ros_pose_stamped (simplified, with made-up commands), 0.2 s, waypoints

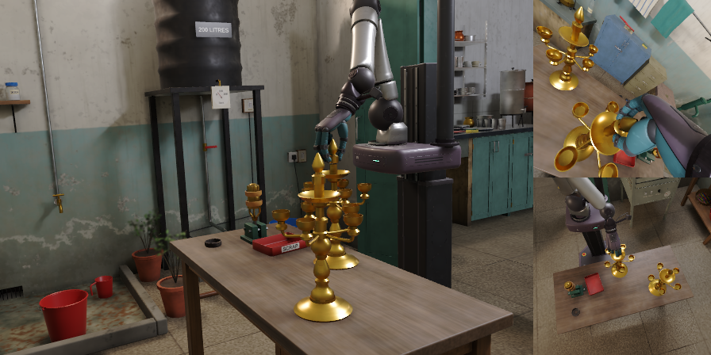R 381 215 308, 0 0 -100, 100 9 0, 23, tips 14 28 124, 23 67 125, 6 65 124, -10 40 62, -21 40 56. Base. Camera 1010 1392 462, -34 -93 -15, -94 35 -5
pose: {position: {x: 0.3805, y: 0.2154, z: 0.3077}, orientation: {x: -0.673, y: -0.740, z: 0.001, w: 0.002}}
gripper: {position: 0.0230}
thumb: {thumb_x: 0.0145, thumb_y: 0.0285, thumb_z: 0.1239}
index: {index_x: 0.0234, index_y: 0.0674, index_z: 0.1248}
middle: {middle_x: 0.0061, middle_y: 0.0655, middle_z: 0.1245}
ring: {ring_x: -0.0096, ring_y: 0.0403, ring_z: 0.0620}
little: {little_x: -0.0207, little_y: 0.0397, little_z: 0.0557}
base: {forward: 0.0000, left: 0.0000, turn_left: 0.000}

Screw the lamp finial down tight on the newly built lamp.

pose: {position: {x: 0.3814, y: 0.2161, z: 0.3089}, orientation: {x: -0.869, y: -0.494, z: -0.002, w: 0.002}}
gripper: {position: 0.0082}
thumb: {thumb_x: 0.0164, thumb_y: 0.0415, thumb_z: 0.1204}
index: {index_x: 0.0225, index_y: 0.0603, index_z: 0.1231}
middle: {middle_x: 0.0060, middle_y: 0.0602, middle_z: 0.1226}
ring: {ring_x: -0.0097, ring_y: 0.0403, ring_z: 0.0598}
little: {little_x: -0.0205, little_y: 0.0397, little_z: 0.0546}
base: {forward: 0.0000, left: -0.0001, turn_left: 0.000}
